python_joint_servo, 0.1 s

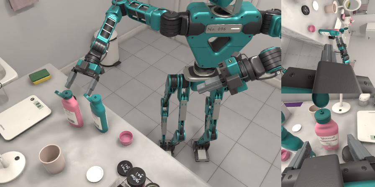R joints 91 138 -106 120 -130 18 -145, 269 -632 155, 78 -41 -47, -46 -89 0, 94. L joints 104 8 -87 73 132 -47 35, 472 -185 339, -3 -85 -53, -33 -49 81, 0. Torso joints 212. Camera 979 -401 844, -70 3 -71, 4 100 0
right.servo_j([1.588, 2.404, -1.846, 2.089, -2.264, 0.317, -2.529])
right.gripper.move(0.094)
left.servo_j([1.815, 0.141, -1.526, 1.278, 2.312, -0.825, 0.618])
left.gripper.move(0.000)
torso.move(0.212)

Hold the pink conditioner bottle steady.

right.servo_j([1.636, 2.355, -1.880, 2.047, -2.297, 0.333, -2.512])
left.servo_j([1.815, 0.141, -1.526, 1.276, 2.312, -0.826, 0.618])
